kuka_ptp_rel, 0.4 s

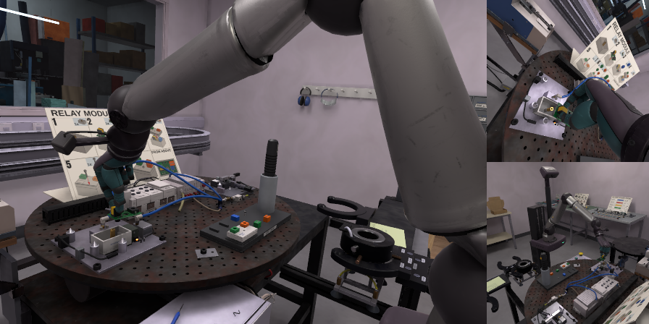R joints -16 33 -27 85 -12 30 25, 656 -87 1005, -4 -18 -98, 93 -38 3, 4, tips 15 33 124, 16 58 126, 6 45 63, -10 42 56, -22 42 51. Torso joints 646. Base. Camera 224 356 1237, 34 -92 -21, -93 -36 9

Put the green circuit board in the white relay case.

PTP_REL {A1 3.77, A2 1.57, A3 5.33, A4 0.40, A5 1.74, A6 -4.65, A7 -6.98}
GRIP(0.0)
